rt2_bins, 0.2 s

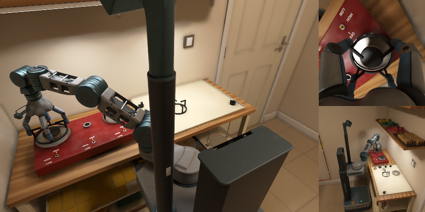R 509 485 136, 0 -1 -100, 100 4 0, 139, tips 0 -79 158, 79 0 159, 0 79 159, -79 0 159. Base. Camera -341 304 711, 74 -35 -57, -45 -89 -3

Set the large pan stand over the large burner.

0 128 128 123 128 128 128 57 128 128 128 128 128 128 128 128 128 128 128 128 128 128 128
